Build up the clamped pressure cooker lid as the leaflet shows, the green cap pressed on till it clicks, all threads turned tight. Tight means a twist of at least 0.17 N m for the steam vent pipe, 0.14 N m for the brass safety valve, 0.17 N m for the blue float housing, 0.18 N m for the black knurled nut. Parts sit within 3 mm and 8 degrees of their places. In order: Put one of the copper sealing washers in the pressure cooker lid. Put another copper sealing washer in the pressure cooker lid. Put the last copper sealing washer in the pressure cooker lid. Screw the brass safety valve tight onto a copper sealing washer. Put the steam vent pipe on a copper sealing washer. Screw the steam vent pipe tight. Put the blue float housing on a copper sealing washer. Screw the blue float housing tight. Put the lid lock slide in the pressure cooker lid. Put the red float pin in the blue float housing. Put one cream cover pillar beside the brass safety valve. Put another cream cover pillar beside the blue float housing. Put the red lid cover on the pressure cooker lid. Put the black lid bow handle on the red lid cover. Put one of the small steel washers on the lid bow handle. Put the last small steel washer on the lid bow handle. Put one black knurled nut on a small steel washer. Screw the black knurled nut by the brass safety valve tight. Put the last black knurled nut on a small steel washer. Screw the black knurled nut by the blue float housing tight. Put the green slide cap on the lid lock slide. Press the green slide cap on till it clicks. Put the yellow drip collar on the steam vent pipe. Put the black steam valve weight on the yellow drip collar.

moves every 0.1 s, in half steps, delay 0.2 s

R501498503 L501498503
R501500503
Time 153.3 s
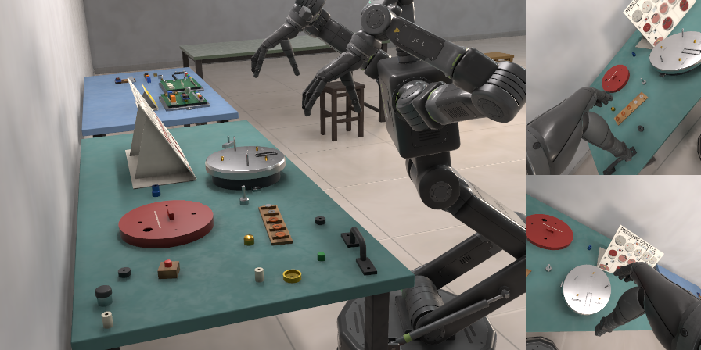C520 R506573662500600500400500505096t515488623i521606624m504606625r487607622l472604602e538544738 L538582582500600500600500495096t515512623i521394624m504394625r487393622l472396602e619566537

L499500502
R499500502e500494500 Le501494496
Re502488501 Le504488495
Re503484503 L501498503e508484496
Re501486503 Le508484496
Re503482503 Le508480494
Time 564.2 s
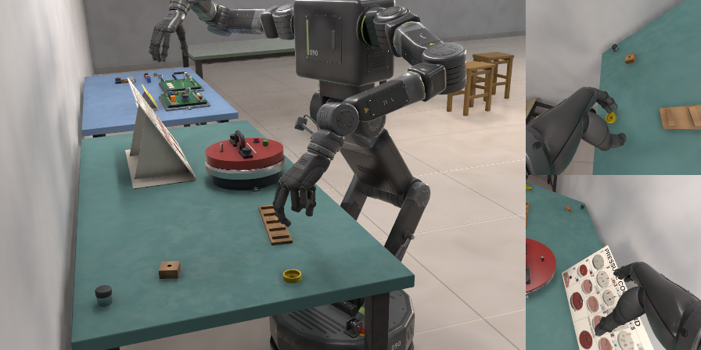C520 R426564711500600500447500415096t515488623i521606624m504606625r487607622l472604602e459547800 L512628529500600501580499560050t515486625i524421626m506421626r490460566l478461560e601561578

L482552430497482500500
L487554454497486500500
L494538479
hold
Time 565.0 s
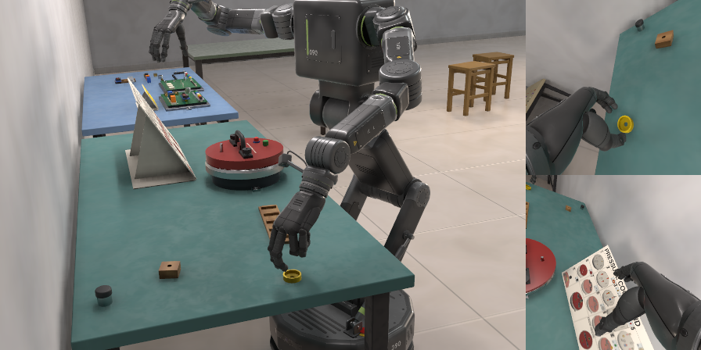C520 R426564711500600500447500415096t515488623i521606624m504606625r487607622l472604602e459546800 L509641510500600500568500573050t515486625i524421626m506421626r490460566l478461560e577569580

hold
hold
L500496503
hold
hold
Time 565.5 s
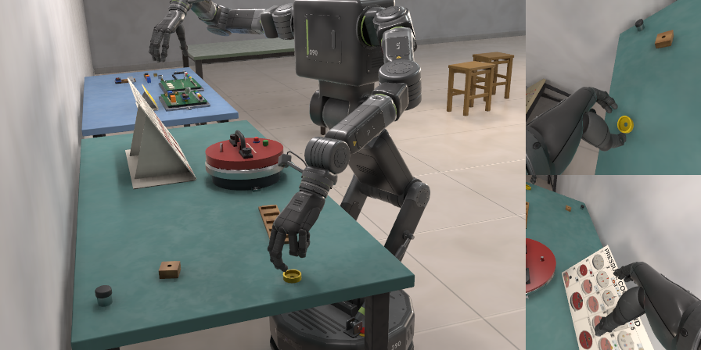C520 R426564711500600500447500415096t515488623i521606624m504606625r487607622l472604602e459547800 L508641509500600500568500573050t515486625i524421626m506421626r490460566l478461560e577570580

L501498502
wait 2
L503512500
L504526502
L502534503
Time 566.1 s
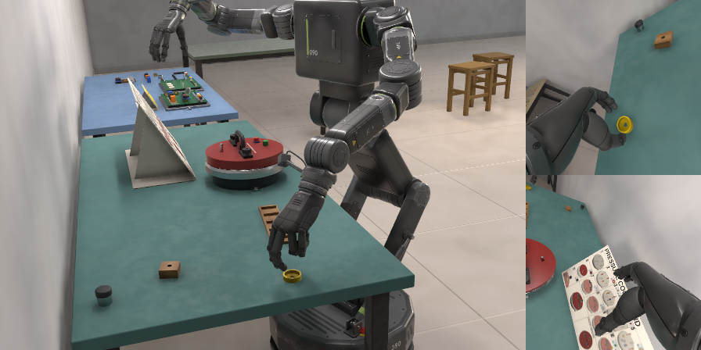C520 R426564711500600500447500415096t515488623i521606624m504606625r487607622l472604602e459547800 L508641510500600500568500573050t515486625i524421626m506421626r490460566l478461560e577569580

L501532502
L501526502
L501520502
hold
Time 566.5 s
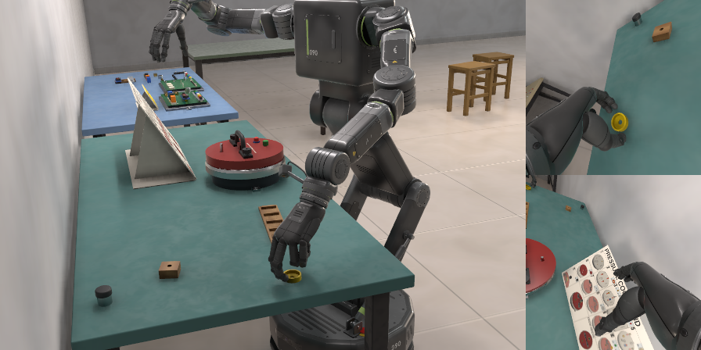C520 R426564711500600500447500415096t515488623i521606624m504606625r487607622l472604602e459547800 L509648510500600500568500573050t515486625i524421626m506421626r490460566l478461560e574573582

hold
Lm500499500
Lt500493500i500506500m500505500
Lt500494500i500505500
Lt500494500i500506500m500505500
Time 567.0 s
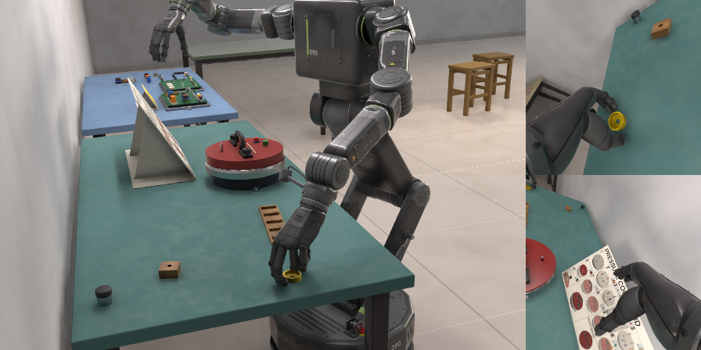C520 R426564711500600500447500415096t515488623i521606624m504606625r487607622l472604602e459547800 L509650510500600500568500573050t515486625i524421626m506421625r490460566l478461560e573574583

Lt500495500i500506500m500505500
Li500506500m500505500
Lt500495500i500506500m500506500
Lt500499500i500502500m500506500
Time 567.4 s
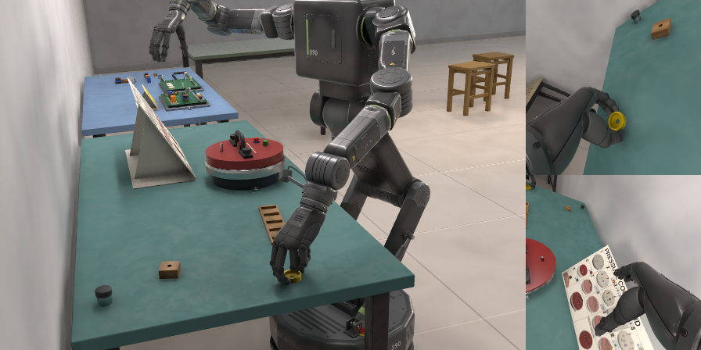C520 R426564711500600500447500415096t515488623i521606624m504606625r487607622l472604602e459547800 L509650510500600500568500573035t515479625i524429626m506428626r490460566l478461560e573574583

Lt500495499i500503499m500502499
Lt500488497i499505498m500503498r500500498l501500498
Lt501483496i499507498m500505497r500500497
Lm500506498r500500497l501500497
Li499508499m500507498r500500497
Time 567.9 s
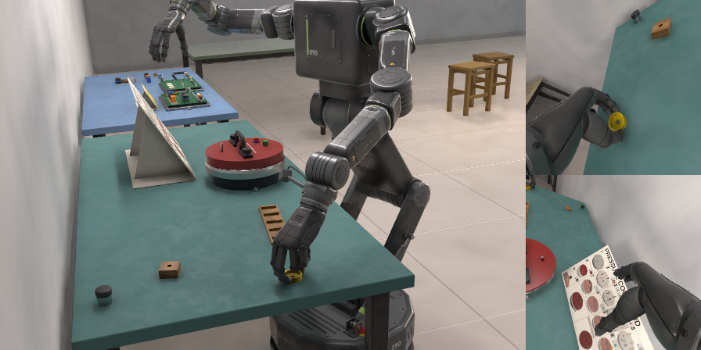C520 R426564711500600500447500415096t515488623i521606624m504606625r487607622l472604602e459547800 L509650510500600500568500573032t515478625i524431625m506431625r490460565l479461559e573574583

Li499509498r500500497l501500498
Lr500500497l500500498
hold
L500496500r500499497l500500498
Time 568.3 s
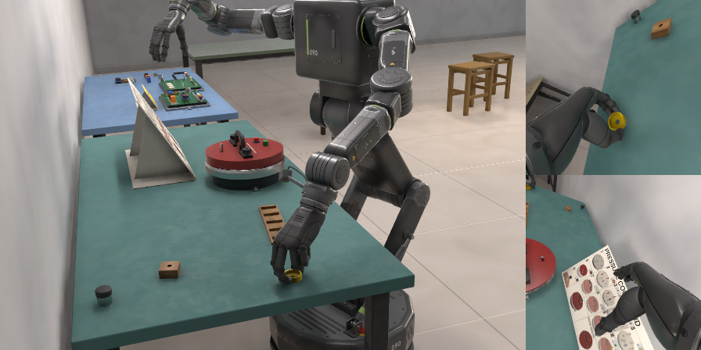C520 R426564711500600500447500415096t515488623i521606624m504606625r487607622l472604602e459547800 L509650510500600500568500573031t515477624i524431626m506431625r490460561l479461556e573574583

L501478502
L499456506500502500500r500499498l500499498
L495434522500508500500
L488424546500514500500r499499498
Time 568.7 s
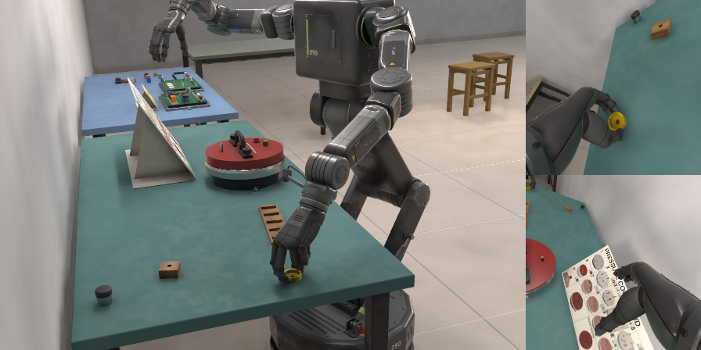C520 R426564711500600500447500415096t515488623i521606624m504606625r487607622l472604602e459547800 L508649510500600500568500573031t515477624i524432626m506431625r490459558l479461553e573574582

L482426571500520500500l500499499e565454482
L476436586501522502500e556458486
L472446599503524500500t502485497r500498499l500499499
L472456602502524499500
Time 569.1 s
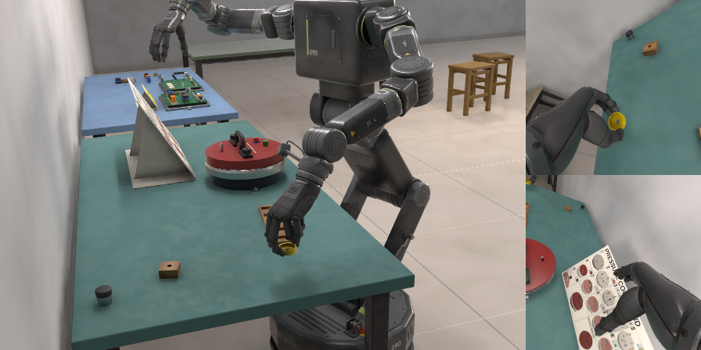C520 R426564710500600500447500415096t515488623i521606624m504606625r487607622l472604602e459546800 L506635518500600499574500567031t515477624i524432626m506431625r490458556l478459552e585566579

L468460605502524499500
L467464606501524502500
L467468609501526502500
L468472607502526499500
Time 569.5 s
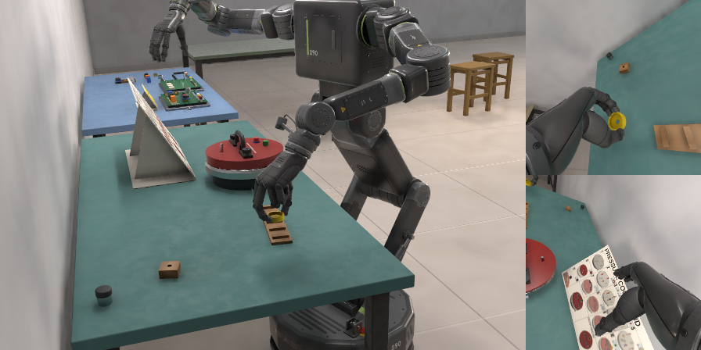C520 R426564711500600500447500415096t515488623i521606624m504606625r487607622l472604602e459547800 L500626538500600500584500554031t515477625i524432625m506431625r490457556l478458551e593561577

L467476609502526499500e490488497
L467478609502524499500
L468478607501524502500
L469480609501524502500
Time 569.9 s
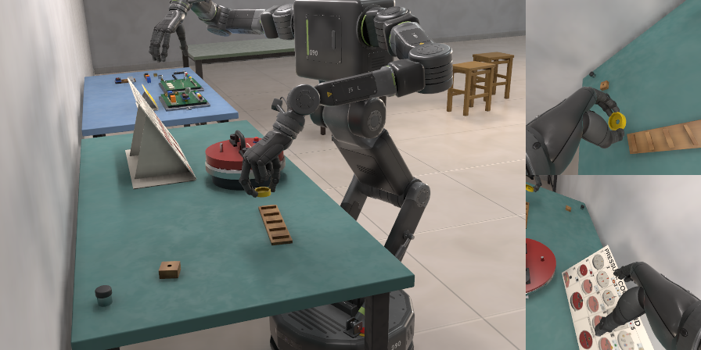C520 R426564711500600500447500415096t515488623i521606624m504606625r487607622l472604602e459547800 L493620560500600500592500538031t515477625i524432625m506431625r490457556l478458551e593560577

L469482609500526500500
L469484609502526499500
L467484609502526499500
L468486607500524500500e451498503
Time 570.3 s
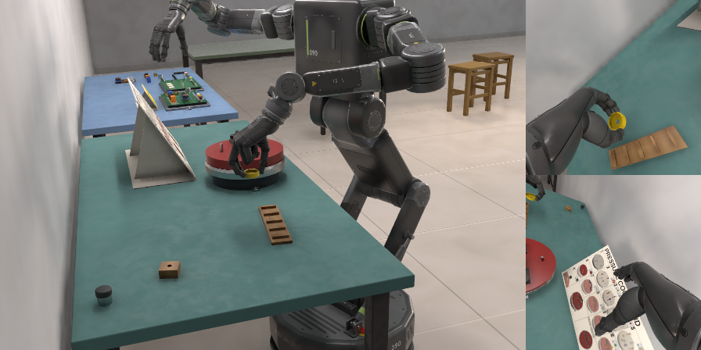C520 R426564711500600500447500415096t515488623i521606624m504606625r487607622l472604602e459547800 L487617582500600500598500522031t515477625i524432625m506431625r490457556l478458551e588560577

L468486607501524502500
L468488607501524502500
L468490610502526499500
L468490610500526500500
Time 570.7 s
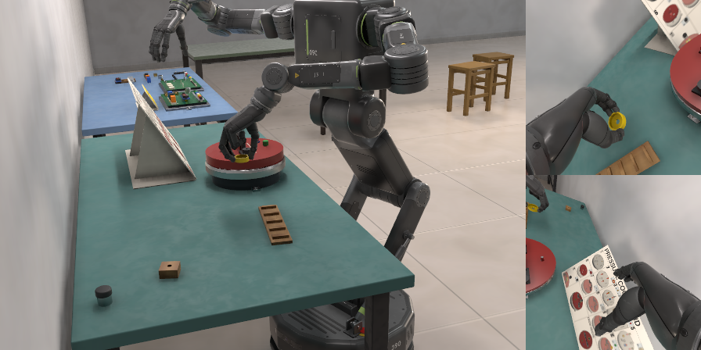C520 R426564711500600500447500415096t515488623i521606624m504606625r487607622l472604602e459547800 L480614603500600500600500505031t515477625i524432625m506431625r490457556l478458551e579560578

L469490609500526500500
L468492610501524502500e423500526
L469494609501524502500
L470496606501524502500
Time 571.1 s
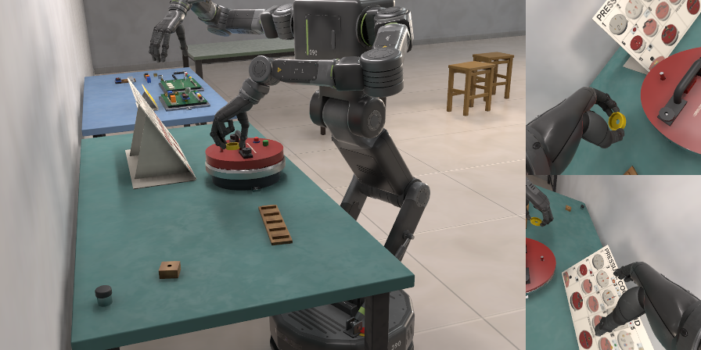C520 R426564711500600500447500415096t515488623i521606624m504606625r487607622l472604602e459547800 L473612626500600500599500487031t515477625i524432625m506431625r490457556l478458551e565562581

L472500599500524500500
L474504592500522500500
L479510576500518500500
L487514557501512502500
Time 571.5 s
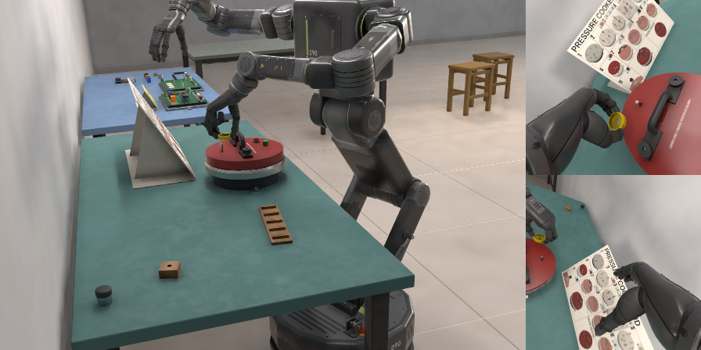C520 R426564711500600500447500415096t515488623i521606624m504606625r487607622l472604602e459547800 L467612647500600500596500471031t515477625i524432625m506431625r490457556l478458551e550563588

L494510531501508502500
hold
L503498500
hold
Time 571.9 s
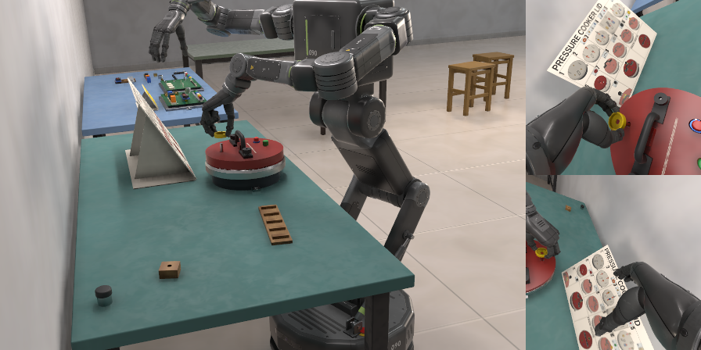C520 R426564711500600500447500415096t515488623i521606624m504606625r487607622l472604602e459547800 L463614660500600500592500461031t515477625i524432625m506431625r490457556l478458551e541565594

Lt503484496
hold
hold
L503498498
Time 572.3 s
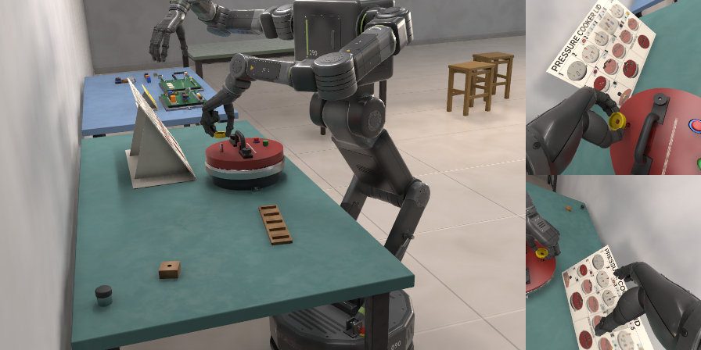C520 R426564711500600500447500415096t515488623i521606624m504606625r487607622l472604602e459547800 L463614660500600500592500461031t516477625i524432625m506431625r490457556l478458551e541565594

hold
Lt500485496
hold
hold
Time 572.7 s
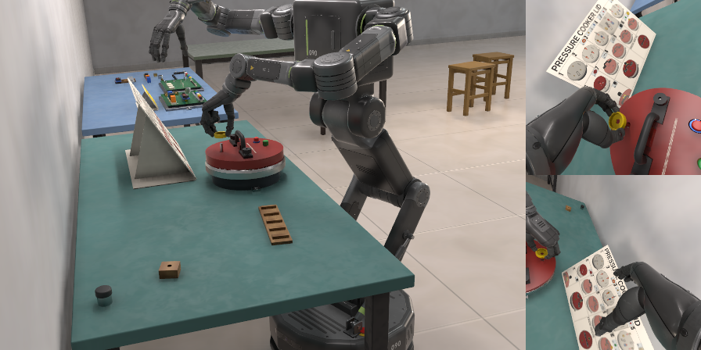C520 R426564711500600500447500415096t515488623i521606624m504606625r487607622l472604602e459547800 L463614660500600500592500461031t517477624i524431626m506431625r490457556l478458551e541565594

L503510500
L503520500
L503522500
L502516499
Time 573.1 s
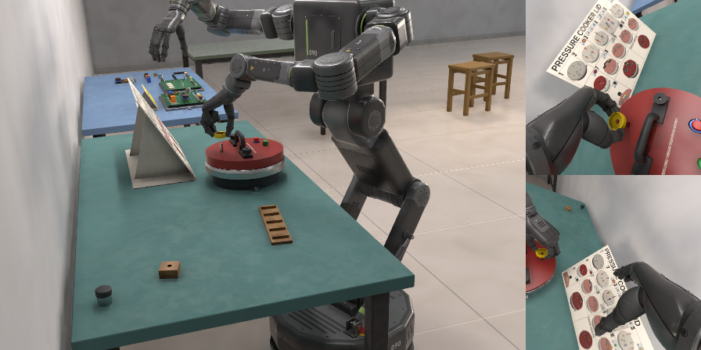C520 R426564711500600500447500415096t515488623i521606624m504606625r487607622l472604602e459547800 L463615660500600500592500461031t516477624i524432626m506431625r490457556l478458551e541565594

L502512499
L503510500
L503508500
L503508500
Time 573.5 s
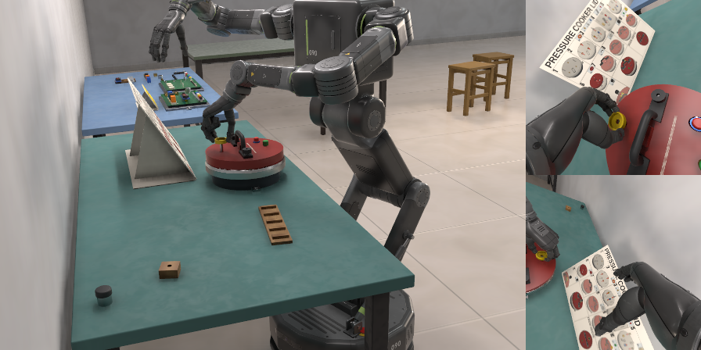C520 R426564711500600500447500415096t515488623i521606624m504606625r487607622l472604602e459547800 L463619660500600500592500461031t516477624i524432626m506431625r490457556l478458551e542568594

hold
hold
hold
L503506498e498498501
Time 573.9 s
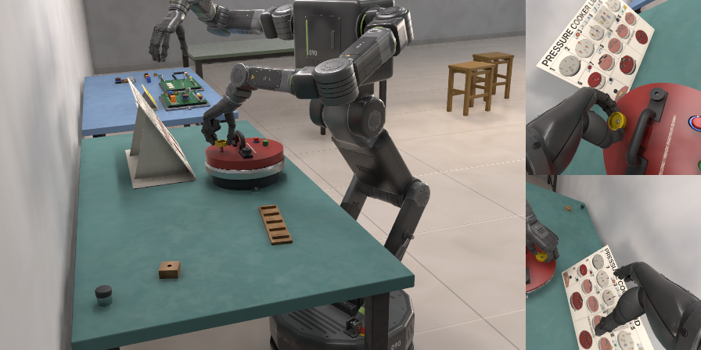C520 R426564711500600500447500415096t515488623i521606624m504606625r487607622l472604602e459547800 L463621660500600500592500461031t516477624i524432626m506431625r490457556l478458551e542569595

L503514498e498500501
L502520499
L503520500
L503514500
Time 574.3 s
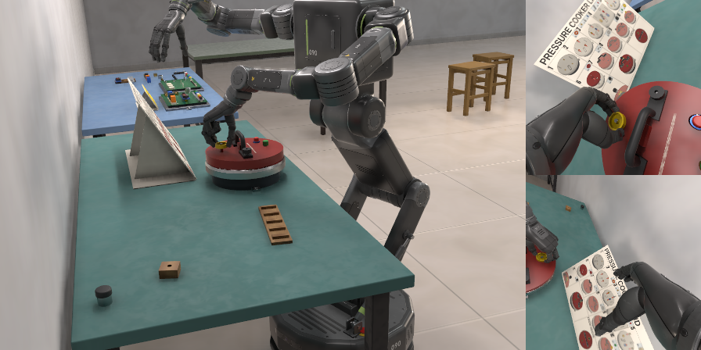C520 R426564711500600500447500415096t515488623i521606624m504606625r487607622l472604602e459547800 L463623660500600500592500461031t516477624i524432626m506431625r490457556l478458551e542569595

L503508500t500489498i499507499m500505499
Lt500496500i500502500m500502500
L503498500t500501500i500499500m500499500
Lt500501500
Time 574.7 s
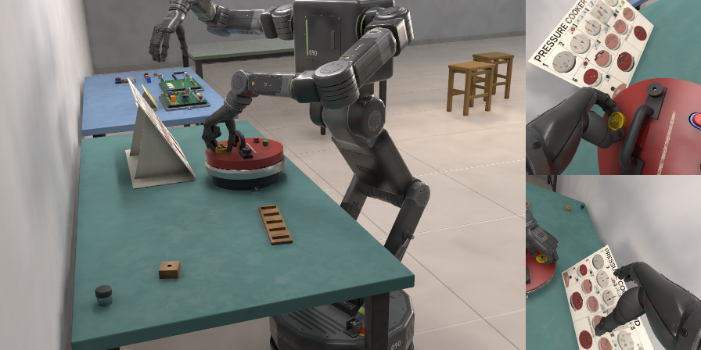C520 R426564711500600500447500415096t515488623i521606624m504606625r487607622l472604602e459547800 L463626660500600500592500461031t516477624i524431626m506431626r490457556l478458551e542571595

Lt500501500i500498500m500498500
Lt500502500i500498500m500498500
Lt500505500i500493500m500494500r500501501l500501501
Lt500507500i499491500m500492500r500501502
Lt500505500r500502506l501502505
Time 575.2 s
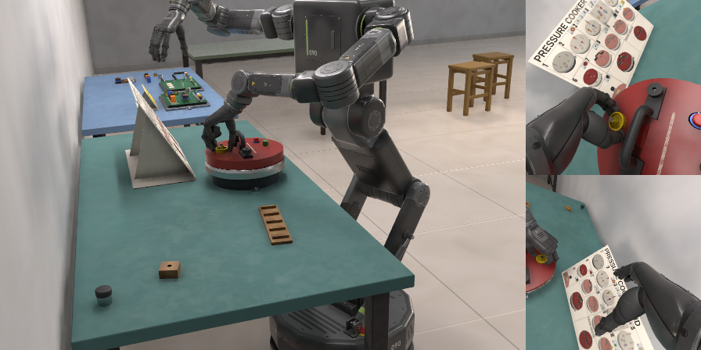C520 R426564711500600500447500415096t515488623i521606624m504606625r487607622l472604602e459547800 L463626660500600500592500461036t515480625i525429626m506428626r490457556l478458551e542571595

Li499497500r500501504l501501503
Lr500501506l501502503
L502484496r500501505l501501503
L502458493500498500500
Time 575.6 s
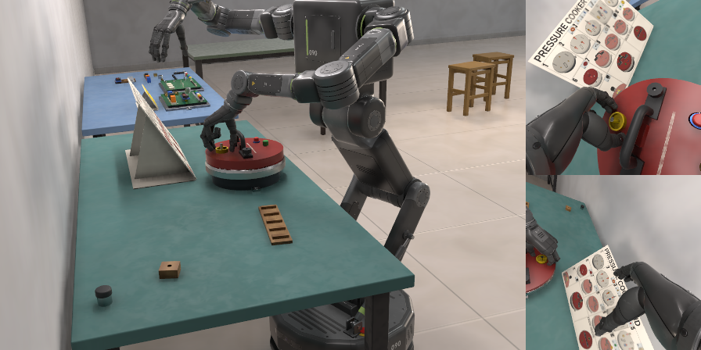C520 R426564711500600500447500415096t515488623i521606624m504606625r487607622l472604602e459547800 L463626660500600500592500461050t515486625i524420626m507421626r490459560l478460555e542571595

L505442471500496500500
L510444436500492500500r500500501l500500501
L522456403500488500500l500500501
L536468392500486500500l500500501
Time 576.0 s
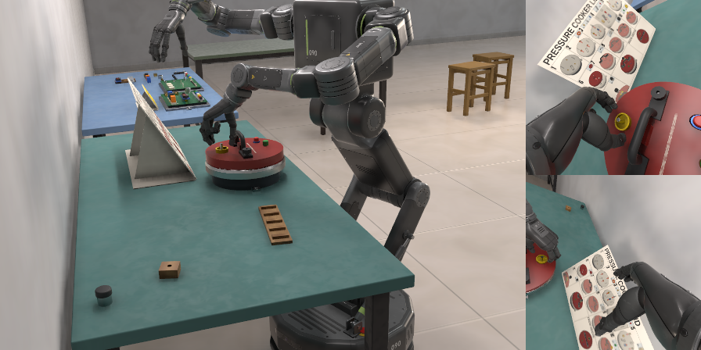C520 R426564711500600500447500415096t515488623i521606624m504606625r487607622l472604602e459547800 L463619658500600500592500462051t515486625i523420626m507420626r490460565l479462558e543567593

L551478390500486500500l500499501e583476454
L561484397500486500500e592476458
L572488404500486500500
L583494411500486500500
